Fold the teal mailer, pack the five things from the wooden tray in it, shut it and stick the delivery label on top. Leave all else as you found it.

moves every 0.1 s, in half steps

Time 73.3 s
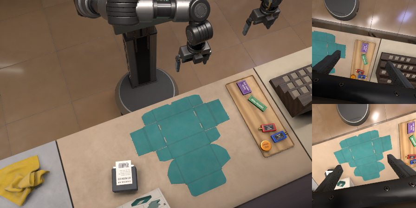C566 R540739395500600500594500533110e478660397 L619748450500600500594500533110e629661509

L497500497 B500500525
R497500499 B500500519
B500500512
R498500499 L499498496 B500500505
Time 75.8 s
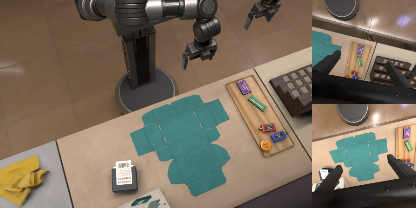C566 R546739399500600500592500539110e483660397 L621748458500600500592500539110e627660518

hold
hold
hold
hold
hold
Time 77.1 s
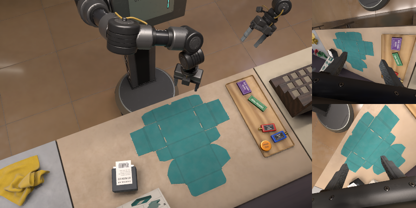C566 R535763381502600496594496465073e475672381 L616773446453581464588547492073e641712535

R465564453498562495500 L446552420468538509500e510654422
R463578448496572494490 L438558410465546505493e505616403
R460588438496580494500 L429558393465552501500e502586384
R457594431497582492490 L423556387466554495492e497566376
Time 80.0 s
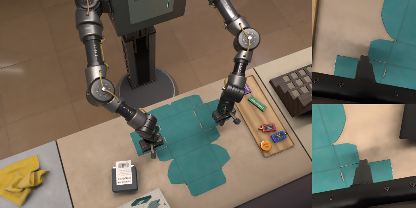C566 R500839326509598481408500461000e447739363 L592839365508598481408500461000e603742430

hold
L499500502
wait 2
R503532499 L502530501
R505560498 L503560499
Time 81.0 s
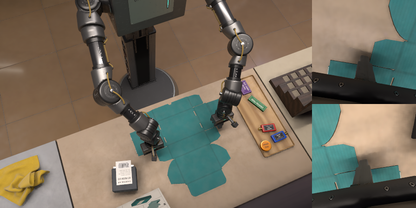C566 R501851326509598481408500461000e453748367 L592851365508598481408500461000e598750429

R497510501 L500510500
hold
hold
R502506505 L497506503
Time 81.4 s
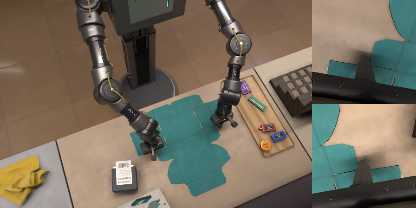C566 R501851326509598480408501461000e453748367 L592851365508598480408500461000e597751429

R504504512 L490504509
R498502532 L481502525
R489502554502500501500 L471502544
R479502567 L469502559
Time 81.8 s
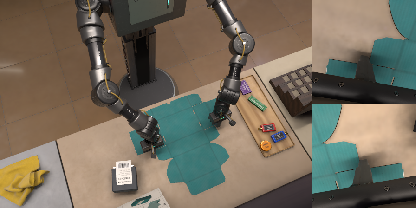C566 R500851330508598480408500461000e449747366 L590851368509598480408500461000e601750431

R475502567 L468502563e536498523
R475502566 L469502559501502503500
R477502562e463498496 L470502557
R478502564503502499500e467498497 L473502556
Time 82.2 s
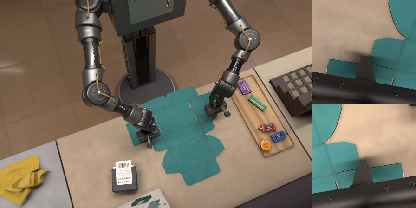C566 R495851342508598480408500461000e440747365 L585851380509598480408500461000e608750436

R479502563 L474502554
R486502544 L480502537
R495502524 L488502519
hold
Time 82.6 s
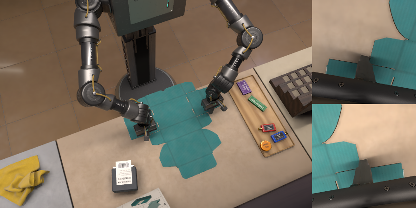C566 R492851350508598479407500462000e436747364 L581851387509598480408500462000e611751439

hold
R503502503
R500498500 L499498497
R495490491502498501500 L503490497
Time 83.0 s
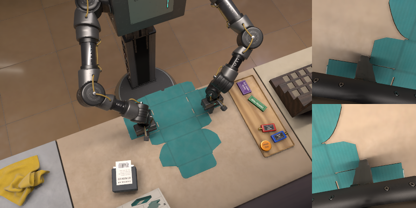C566 R492851350508598480407500462000e436747364 L581851387508598481408500462000e611751439

R493472486 L508472497
R494450489 L507450499
R504448510503500497500 L491446511493490506514
R523464538510498491500 L469456535482474517507
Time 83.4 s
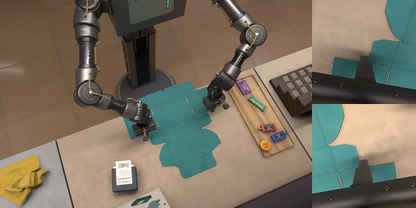C566 R491843348509598481408501462000e433742363 L581843387507598479408498460000e614746440

R539488563516498487500 L451476558472460527509
R549500576519498484500 L440484566465452533500
R553504582519498484500 L436486571461448538508
R554504580519496484500 L436486573461448538500
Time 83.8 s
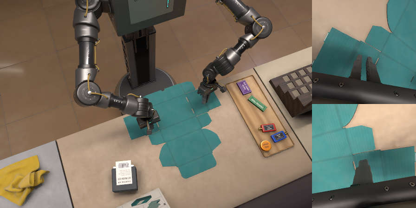C566 R500842362518598493409514461000e433745363 L570839399497591459427470438012e625754458

R548504574518498483500 L440486566464452535504
R537504558514498486500e507514505 L454488555472462527500e509570614
R529502546513498490500e507510505 L465488542478470523500e495574612
R526502541512498492500 L470490537479472520504e478582612
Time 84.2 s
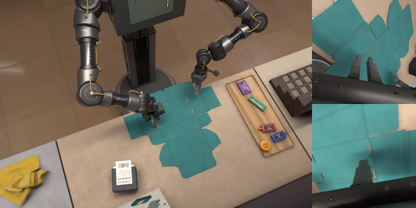C566 R508843375527596504411526462000e434748365 L560836410494580440454444431016e627767480

R526502541510500491500 L470492537479472520500e456592612
R526502541510500491500 L471492538479472520500e434600613
R526502543510498491500 L473490539477472519500e415598612
R524502542510498491500 L474494541478470517506e405588600
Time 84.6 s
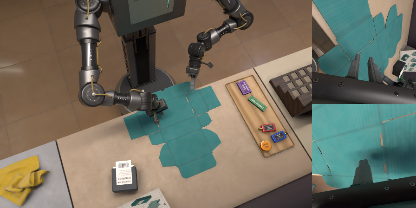C566 R513843383532594511413534464000e435752366 L554834417495570429476430433020e616785500

R518506529507498492500 L455506542486468523500e398580575
R508512512 L428522540498468532506
R502518501 L405530537504470538500
R499518497 L397532536505470541506
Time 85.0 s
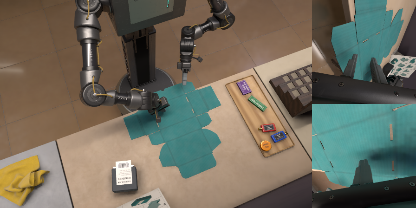C566 R515845387535593514415538464000e436754367 L541837425496566425505425434032e597799511

R500518500 L397532536505472541500
R499518502 L403532532502476538500
R499520502 L430542506488492519500e463514500
R500524500 L461556480472512499500
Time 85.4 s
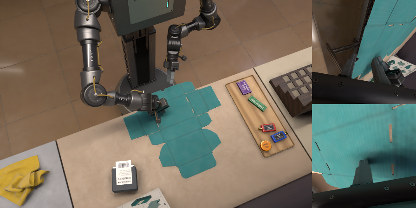C566 R515849387535593514415538464000e436757368 L522844430492564424531429437038e581805515

R501520498 L486548475475516492500
hold
hold
L503500499501502498500
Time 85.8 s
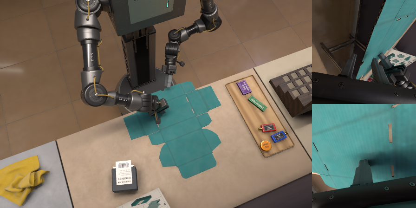C566 R515850387535593514415538464000e436757369 L520850427489556418525421443038e583805513

hold
hold
L510500476
L517498457502502501497
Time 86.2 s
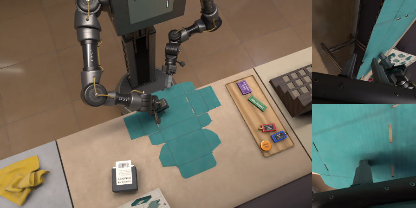C566 R515850387535593514415538464000e436758369 L521850425489556418524421443038e583805512

L521486454511502505500
L515472467522502509500
L512464470531500515496
L507468473536500517493
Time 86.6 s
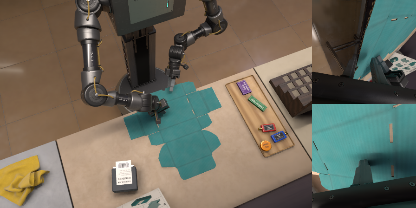C566 R515850387535593514415538464000e436757369 L524846419484566426527431433033e591802504

L506474474531498513500e560466427
L505480478524498510500e551466434
L504484480522500509500e537470446
L505488483520500508497e524478452
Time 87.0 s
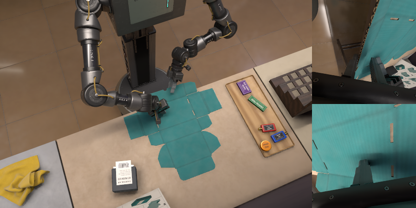C566 R516850386536592513415538464000e436757369 L525842416479577440532448421030e601796492

L509494482522500509500e514478439
L510498480524500510500e508476423
L511500479524498510496e502472416
L510504476530498510500e496472414
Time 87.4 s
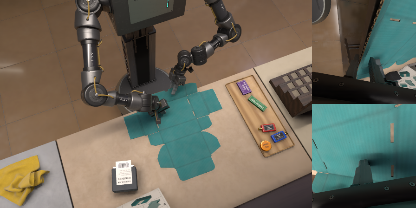C566 R516850386536592513415538464000e436758369 L526841413473583452535462414024e603791479

L511506472538500513496e491468410
L515510467541500515500
L516520466543498516493
L512522477534498512500
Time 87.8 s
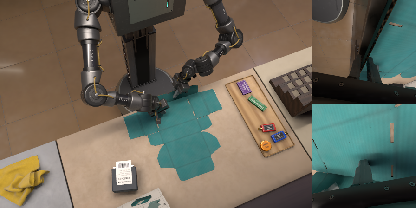C566 R516850386536592513415538464000e436758369 L528843408465590474538488408015e601785464

L502516496521500506500
L496510509509500504500
L495504507504500502485
hold
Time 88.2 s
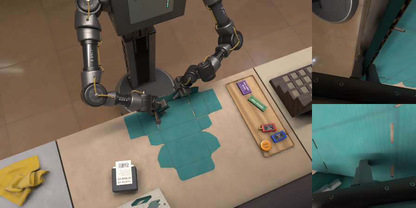C566 R516850387536592514415538464000e436757369 L529845407462591481539497408004e600784461

R497510501501502503500
R498502499
R498490499
R498486499
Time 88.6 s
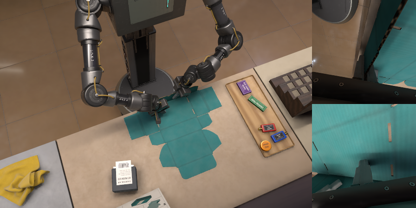C566 R515850387535593514414538465000e436757368 L529845407462591482538497407003e600784461

hold
hold
hold
R498496495
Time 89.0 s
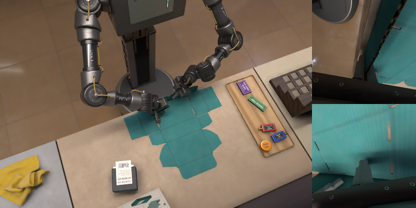C566 R515849387535593514414537465000e436756368 L528845407462591482538497408003e600784461

R489478463502500496500 L501500503500500504500
R478456428503500493500 L501498503500500506500
R471442406503500493500 L502496501499500508500
R470444404504498491500 L500496500498500510500
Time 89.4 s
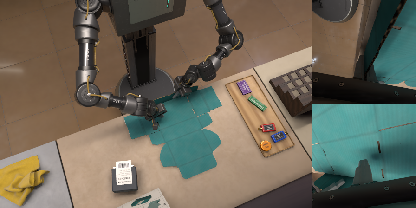C566 R512841375538591515416541465000e430750365 L529844408460590481538498407003e601785462

R463460405502492486500 L502494501498500510500
R455478408498486480500 L502494501496500509500
R445498413494478472500 L500494500495498511500
R436512413493472465500 L499494502497500512500
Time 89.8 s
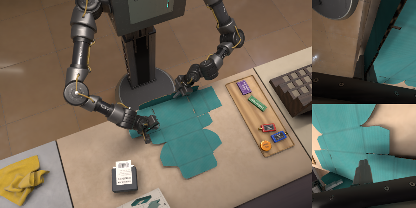C566 R504836357548586519425551458000e420746364 L529843408457588480538497408003e603785465

R432522414492470462500 L499494502497500512500
R438526419491470464500 L500496500497500512500
R465548449495480476500 L500498500
R501566483496490488500
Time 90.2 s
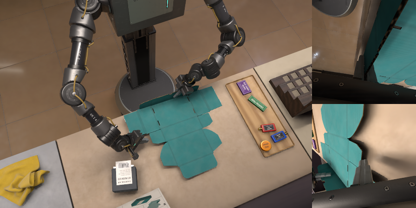C566 R492842342562574526448564443000e418750366 L529842408454586478538497408003e604785467

R538554513
R557520523499500502500
R552480521495502511500 L497504501500500504500
R534458516492502519500 L497508501502500501500
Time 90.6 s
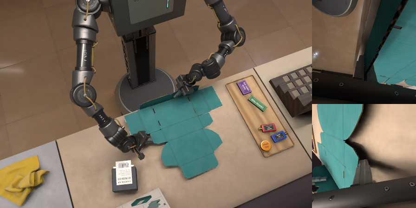C566 R500847345561575525448562442000e425754367 L530842408454586478539498408003e604785467

R536446517496500509500 L491510501504502495500
R547456522502500494500 L490514498506502490500
R559474524505500487500 L492514499505502489500
R565492527505500489500 L496510498504502491500
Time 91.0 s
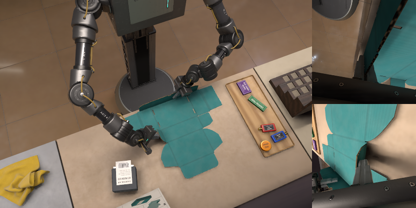C566 R509839348561575525448562442000e425751366 L529844408459589480539498408003e601785463

R565508527
R563520526 L500504500503502497500
R556534523
R544544518
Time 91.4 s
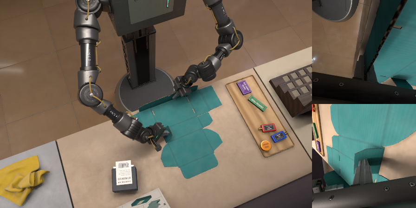C566 R521842353563573526449564442000e434755367 L528845407460590481539498408003e601785462

R526538511
L499504502
R487482495
R462450487e448458479
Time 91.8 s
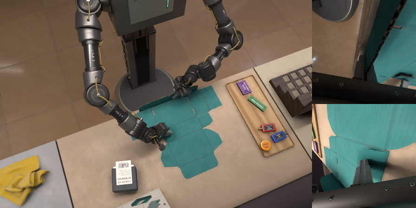C566 R524846355563573526449564442000e438758369 L528845407460590481539498408003e601785462

R433436475502500501500
R413440475506504502514
R412454505521522511510
R418464542538542522516
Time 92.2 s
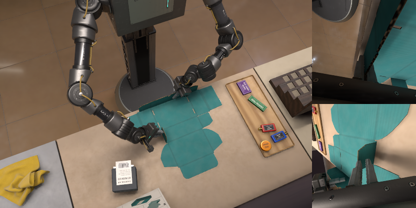C566 R509834351562574526444565449014e421748365 L528845407461590481539498408003e601785462

R423470568548552530500
R423470572550554531519
R423470572550556531500
R426474571551556529509
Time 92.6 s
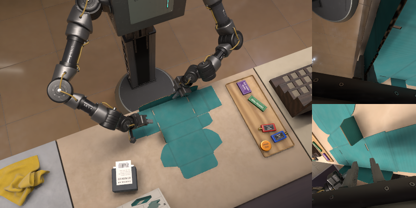C566 R493828365556578528420560496029e403746369 L528845407461590481539497408003e601785462

R441482575553556524500
R456494581554556516509
R468502584555558509500e432520544
R471504581554560505509e432522550
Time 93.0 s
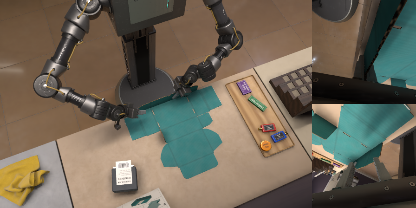C566 R483826380559574533422541547047e388748376 L528845407461590481539498408003e601785462

R472504584554560505500e430520556
R473504582552560504508e433518557
R474508578550558505500
R478520571546552504500
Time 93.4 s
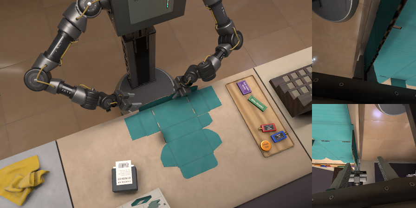C566 R477827397570565531449514585064e375752387 L528845407461590481539498408003e601785462

R491554548532534502500
R507586520
R521578485
R530548458
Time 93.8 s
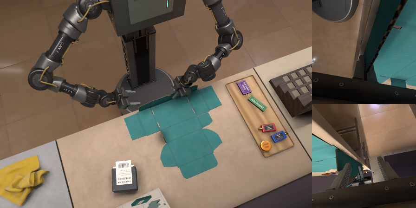C566 R478840402574561529462501593064e376761391 L528845408461590481539497408003e601785462

R540518445
R550504447
R562500460
R570498472500500500497
